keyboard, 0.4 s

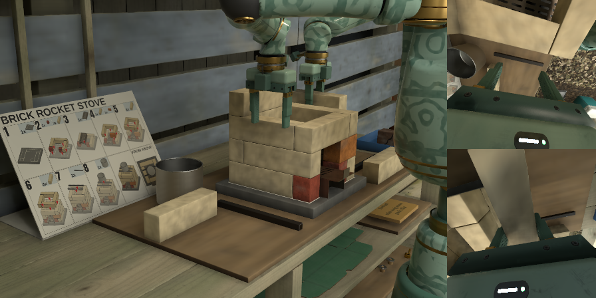R 269 313 1603, 0 100 0, 62 0 78, 49. L 110 287 1265, 1 100 0, 78 0 -62, 76. Base. Camera 528, 0 27 96, 100 0 0

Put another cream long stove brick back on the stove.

R> a12 r55 s33 x10 L> a72 f53 s27
